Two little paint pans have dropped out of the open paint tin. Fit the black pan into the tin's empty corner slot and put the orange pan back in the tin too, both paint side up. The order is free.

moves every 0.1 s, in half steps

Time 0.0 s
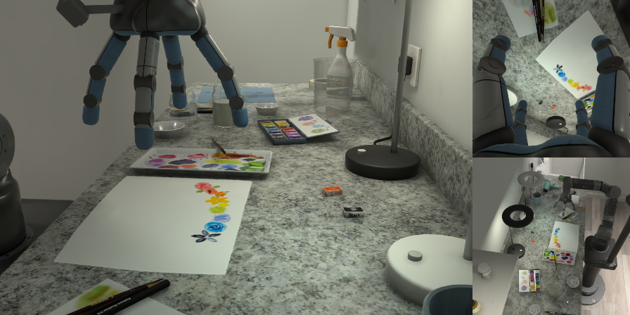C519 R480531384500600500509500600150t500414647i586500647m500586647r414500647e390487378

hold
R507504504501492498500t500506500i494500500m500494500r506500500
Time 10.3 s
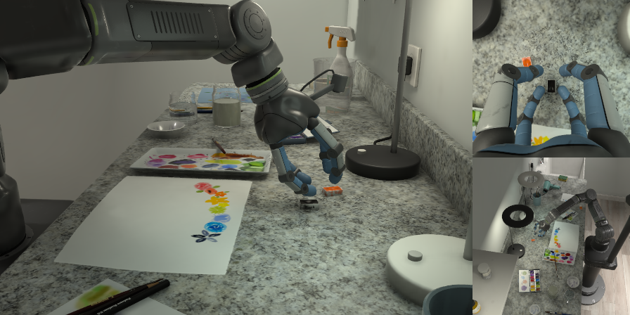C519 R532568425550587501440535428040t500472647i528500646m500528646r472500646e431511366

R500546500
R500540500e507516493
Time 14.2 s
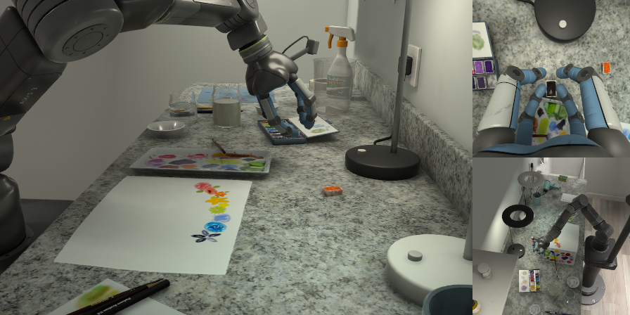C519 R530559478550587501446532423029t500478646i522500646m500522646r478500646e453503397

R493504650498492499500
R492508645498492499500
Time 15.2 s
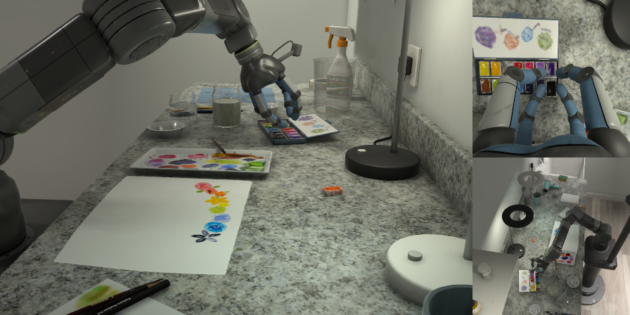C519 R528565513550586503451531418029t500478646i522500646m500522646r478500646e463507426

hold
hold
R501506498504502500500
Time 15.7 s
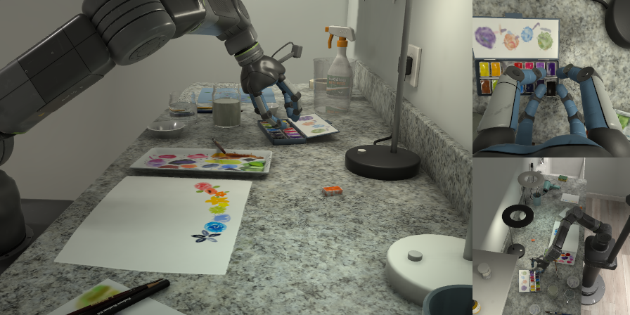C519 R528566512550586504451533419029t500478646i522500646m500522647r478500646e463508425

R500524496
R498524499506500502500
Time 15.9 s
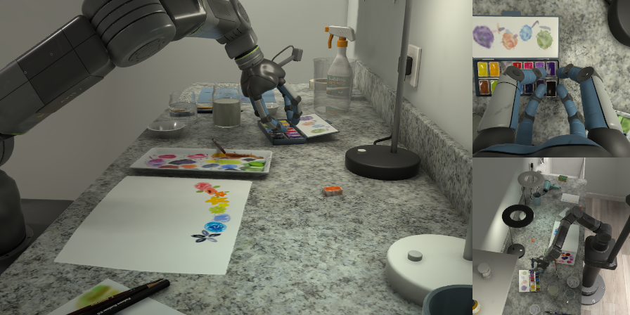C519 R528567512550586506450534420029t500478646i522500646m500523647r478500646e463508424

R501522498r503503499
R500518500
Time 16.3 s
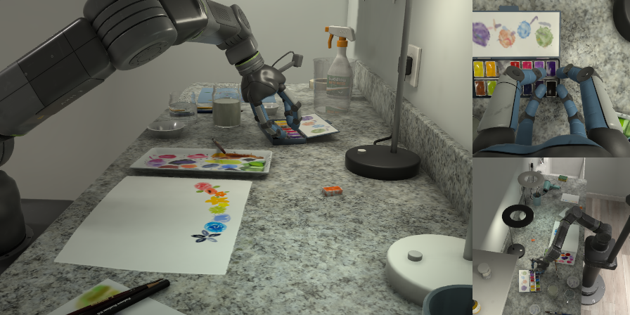C519 R528570512550587507450535421029t500478646i522500646m500523647r478500646e464509423

Rr503502499
Rm498496499r503502499
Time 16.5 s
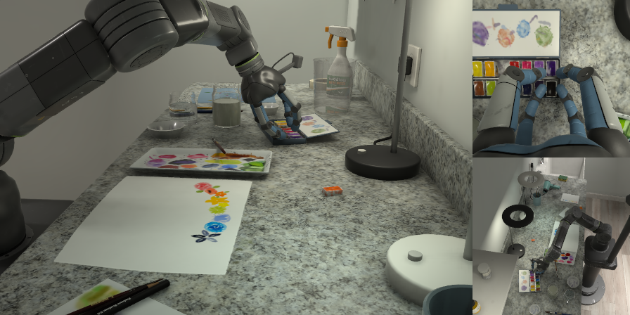C519 R528571512550587507450535421029t500478646i522500646m500523647r478500646e464510423

R503500499t500498500i502500500m498498500r501502500
R504500500m498499500
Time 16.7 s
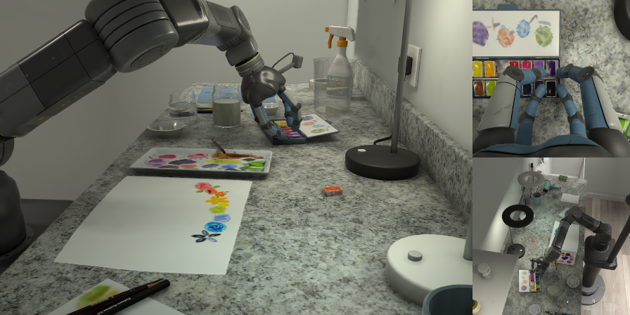C519 R528571512550587507450535421030t500477646i523500646m500522647r477500647e465510423

R504498500t500497500i503500500m498501499r499502499
R504498500i503500500m498502499r498502499
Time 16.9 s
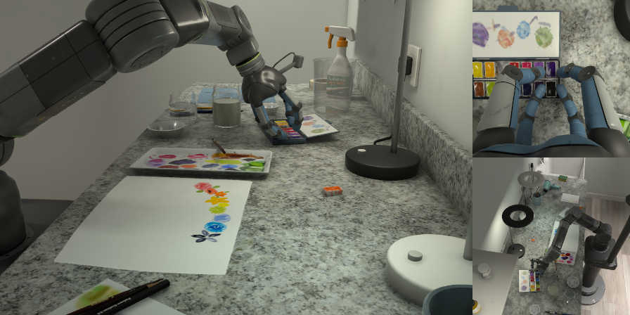C519 R529570512550587507450535421032t500475646i525500646m499523646r476501647e465510423

R504498500t500498500m499503499
Rt500497500i503500500m499504500r496501500
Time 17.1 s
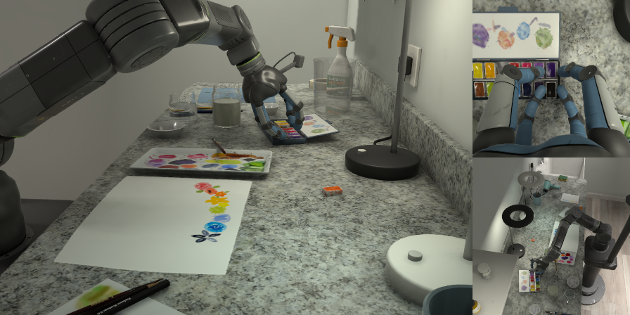C519 R529570512550587507450535421036t500474646i526500646m499525646r474502646e465510423

Rm500504500
Rr497499500
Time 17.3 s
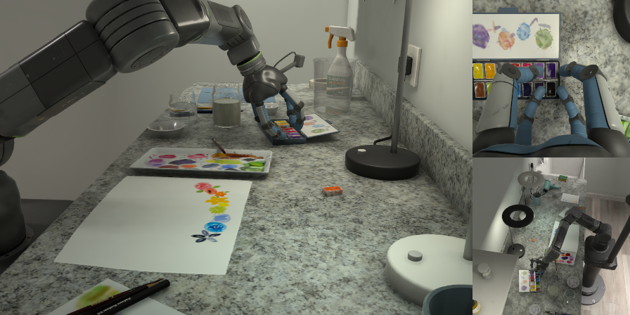C519 R529570512550587507450535421039t500472646i528500646m499527646r472502646e465510423

Rm501504501r499498500
hold
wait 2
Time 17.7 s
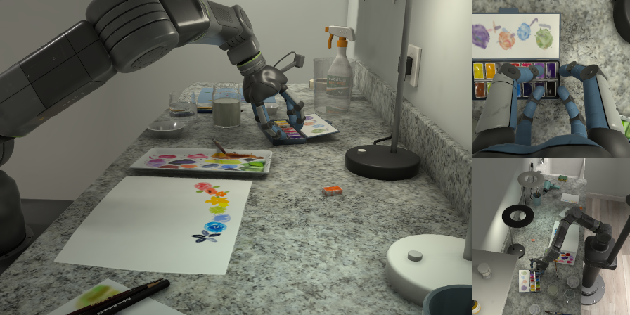C519 R529570512550587507450535421040t500472646i528500646m499528646r471500646e465510423

R500484500
R500466496
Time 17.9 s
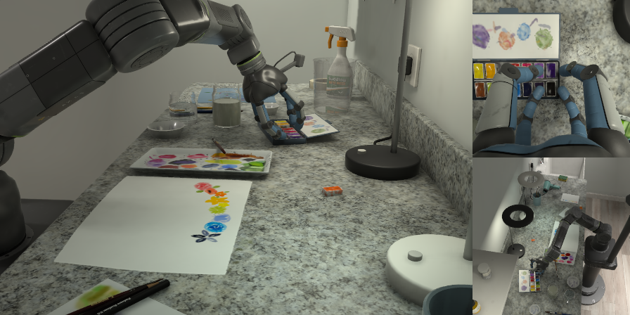C519 R529569512550587507450535421041t500472646i528500646m499529646r471500646e465510423

R505442477m501502501
R511430450m501499500
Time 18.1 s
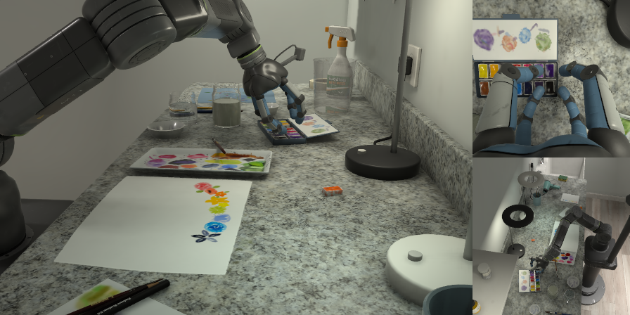C519 R529565511550587507450535421042t500472646i528500646m500530647r471500646e464509423

R518438414
R523458384e473482409
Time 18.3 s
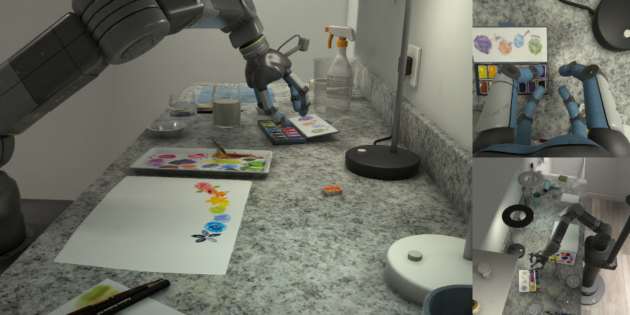C519 R531560504550586507450535421041t500472646i528500646m500529647r471500646e462506419

R526478364500498500500m500499500e470492392
R528490356500496500500e467500386
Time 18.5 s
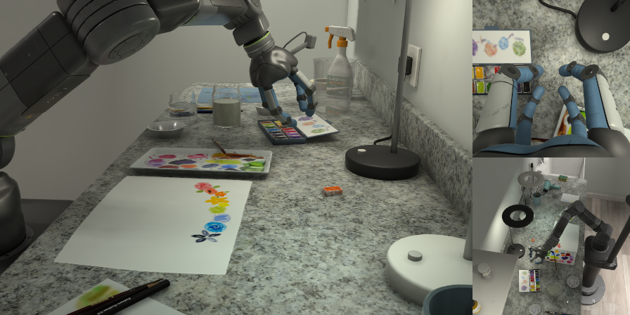C519 R533559494550586507451535420041t500472646i528500646m500529647r471500646e460505411

R528496354e463504388
R529500352500496500500
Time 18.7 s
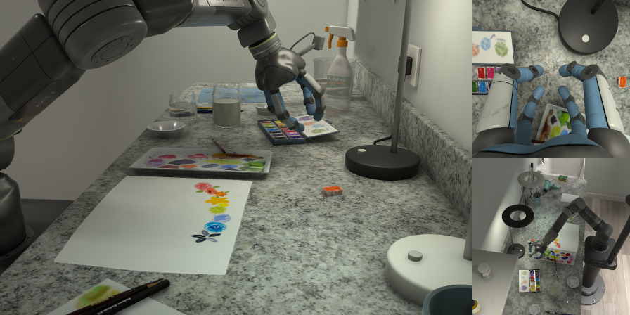C519 R535558483550586508452535420041t500472646i528500646m500529647r471500646e457506402

R527500351500496500500
R530500350502494501500
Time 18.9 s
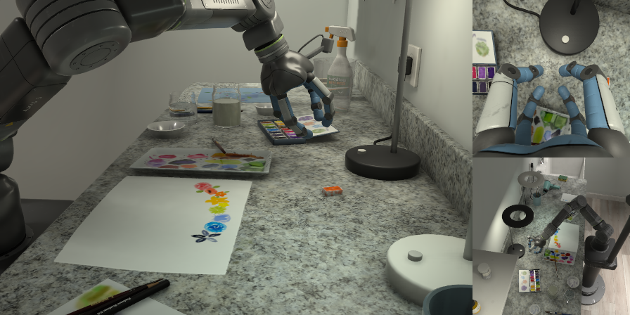C519 R537558472550586508452535419041t500472646i528500646m500528647r471500646e454506394

R529504352
R528508354502496501500e457530412
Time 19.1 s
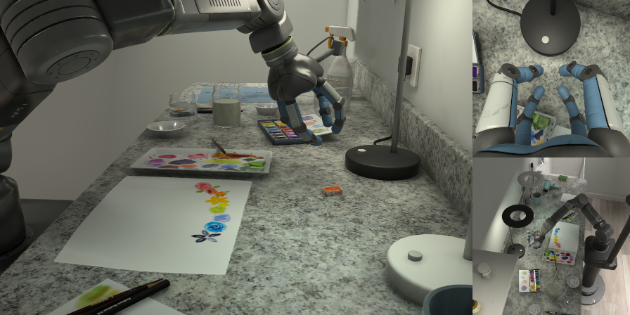C519 R540558461549587509454535419041t500472646i528500646m500528647r471500646e451508387

R525518366500496500500e462532423
R522524381e469534434
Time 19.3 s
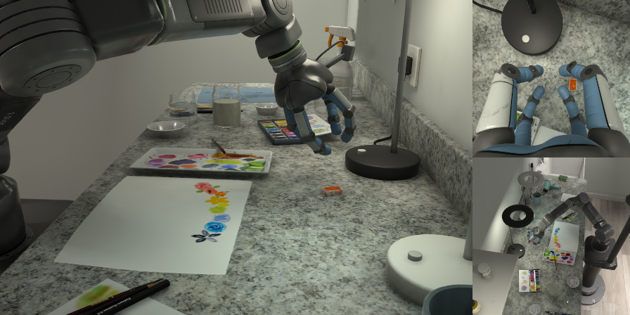C519 R542560450549587510454535418041t500472646i528500646m500528647r471500646e448510380

R518530407500498500500
R514528430
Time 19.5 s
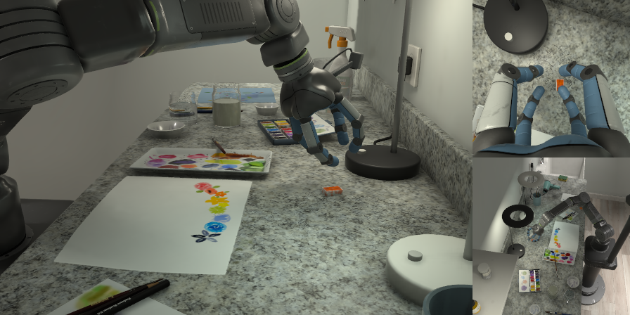C519 R543562443549586510455536418041t500472646i528500646m500528647r471500646e445512376

R508520458
hold
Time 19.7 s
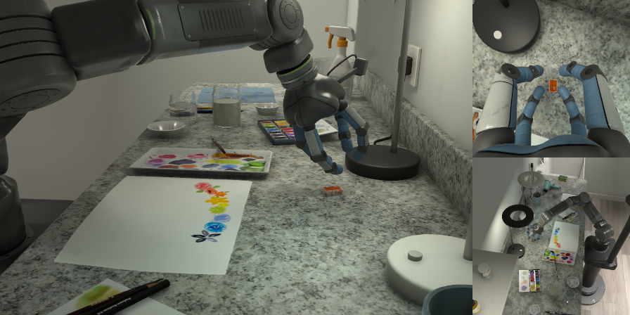C519 R544563440549586511455536418041t500472646i528500646m500528647r471500646e444514373

hold
hold
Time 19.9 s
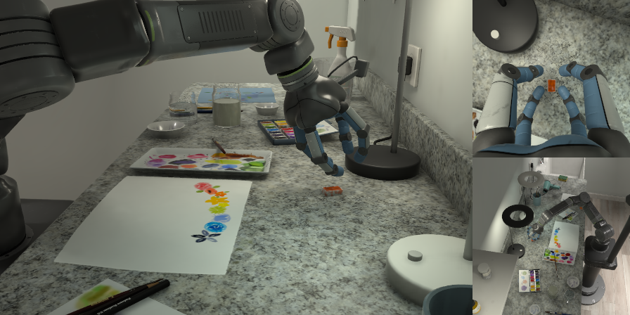C519 R544564439549587511455536418041t500472646i528500646m500528647r471500646e444514373

hold
R500514500
R500526500
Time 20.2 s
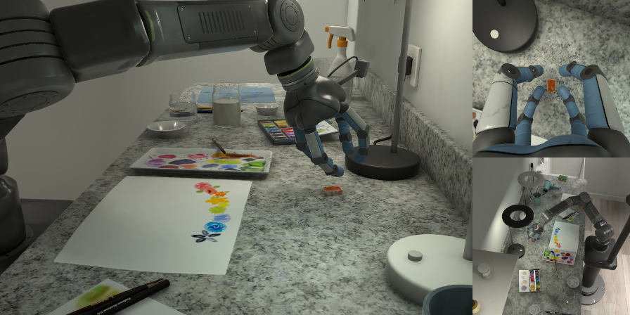C519 R544564439549587511455536418041t500472646i528500646m500528647r471500646e444514373

R500540500
R500546500
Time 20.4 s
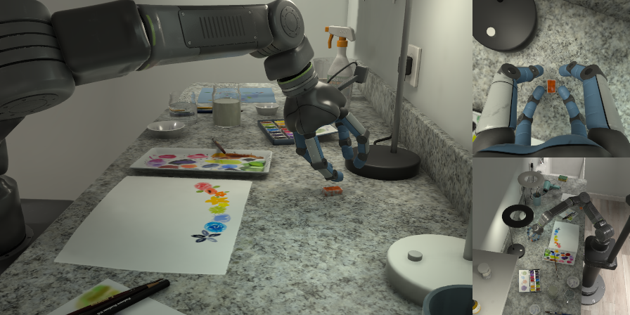C519 R544567439549587510455535418041t500472646i528500646m500528647r471500646e444515373

R500546500
R500540500
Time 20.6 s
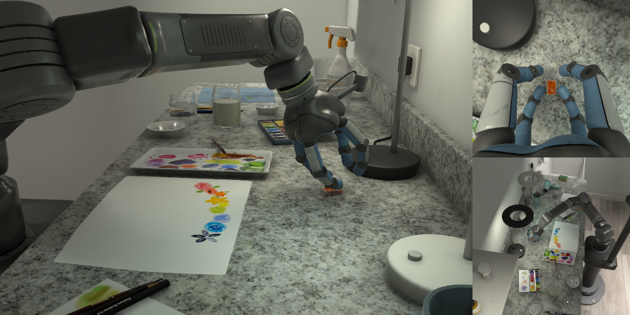C519 R544570439549587510455535418041t500472646i528500646m500528647r471500646e445516372

R500530500
R500522500
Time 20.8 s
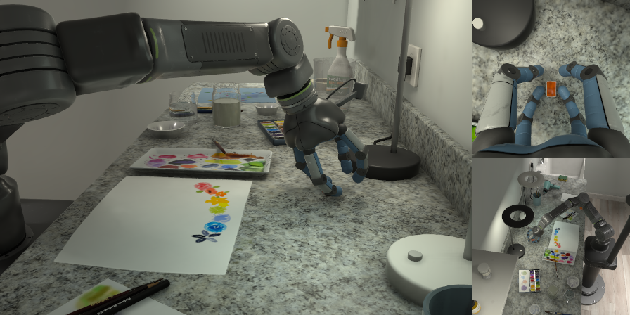C519 R544573439549586510455536418041t500472646i528500646m500528647r471500646e445517372

hold
hold
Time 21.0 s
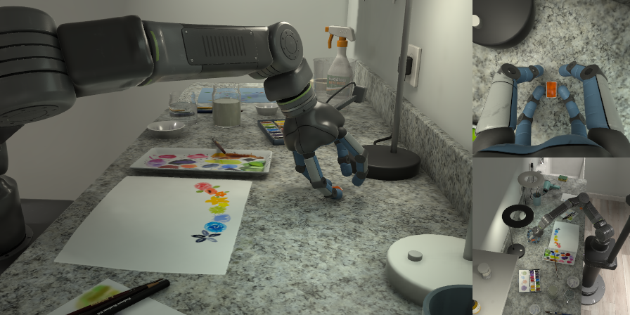C519 R544574439549586510455536418040t500472646i528500646m501527646r472499646e445517372

R500506500
Rt500505500i496500500m499496500r503501500
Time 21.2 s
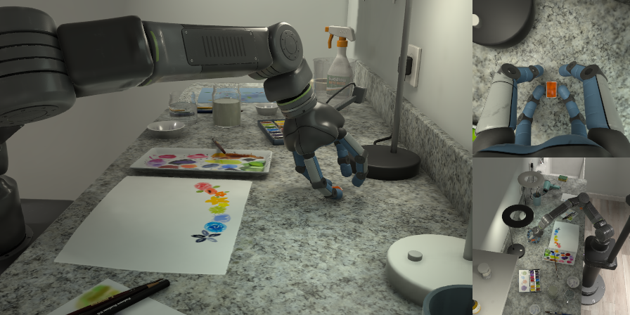C519 R544574439549587510455535418039t500472646i528500646m501527646r473499646e445517372

Rr503501501
Rt500505500i496500500m499496501r503501501
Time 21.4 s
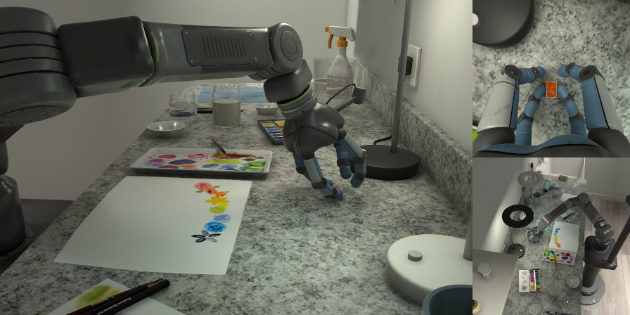C519 R544574439549587510455535418031t500476646i525500646m501523646r476499646e445517372

Rt500501500i499500500m499501501r499501501
Rt500504498i495500498m499496498r504501498
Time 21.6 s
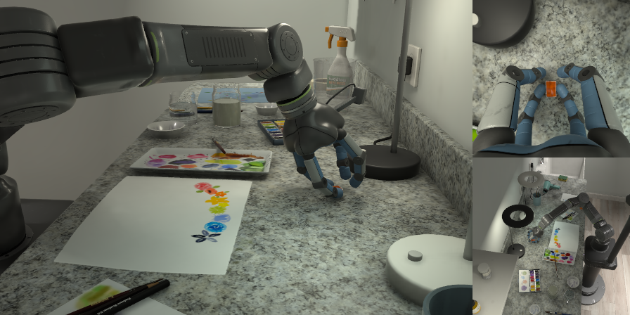C519 R544574439549587510455535418029t500477646i524500646m501523646r477499646e445517372

Rt500505498i493500497m499494497r506501498
R500494500i493500498m499494498r506501498
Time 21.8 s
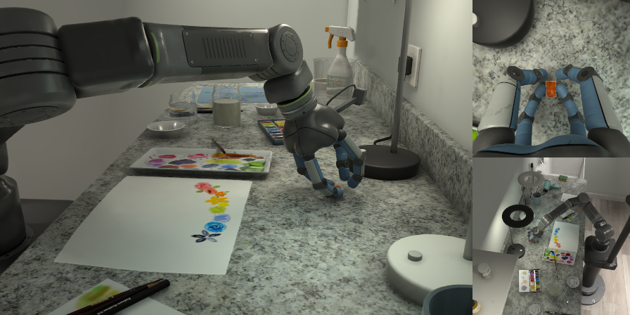C519 R544575439549587510455535418024t500481645i519500644m501521645r479499645e445517372

R500480500
R500466500
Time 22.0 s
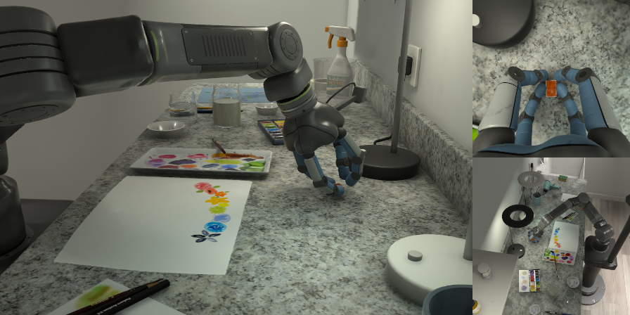C519 R544573439549587511455536418022t500482645i517500644m502520645r479498645e445517372

R500456500t500496502i505500503m498502502r498502502
R500458500m497503502
